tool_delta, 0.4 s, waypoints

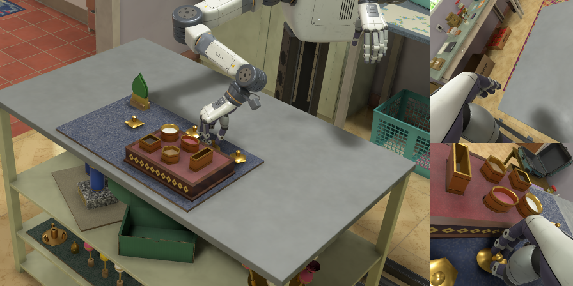R 67 1047 1611, 0 100 0, -97 0 -26, 9, tips 15 33 125, 24 56 126, 6 57 125, -10 40 66, -22 39 60. L 495 797 1768, 0 100 0, -17 0 99, 96, tips 15 12 123, 21 -106 124, 4 -106 125, -13 -107 122, -28 -104 102. Base. Camera 1087, 4 55 84, 100 -7 0

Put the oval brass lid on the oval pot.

R500500497500500500491t501515496i498492497m500496498r500500497l501500497 L500500500 B500500500
